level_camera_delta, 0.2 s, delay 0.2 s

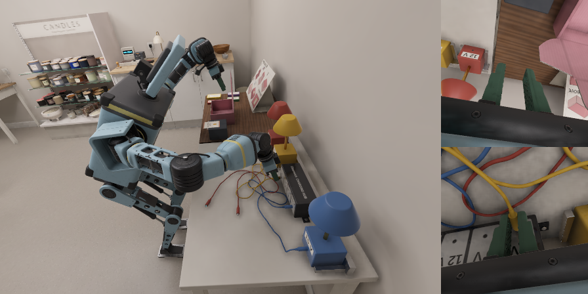R 180 648 666, 36 93 -1, -2 1 100, 11. L -21 382 1097, 36 93 1, -1 -1 100, 26. Base. Camera 1484, -5 57 82, 100 9 0

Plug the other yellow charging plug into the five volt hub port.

R510501500500500500489 L501500500 B500500500
